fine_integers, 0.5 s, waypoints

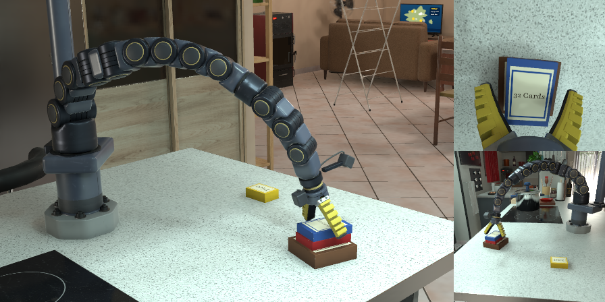R 541 -157 964, 27 13 -95, 48 -88 1, 78. Camera 422 -1361 1455, -6 96 -27, 100 5 -3
54089,-15725,96390,-29497,-7544,-4590,7794

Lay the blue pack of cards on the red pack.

51776,-16978,101155,-29493,-7541,-4612,8820
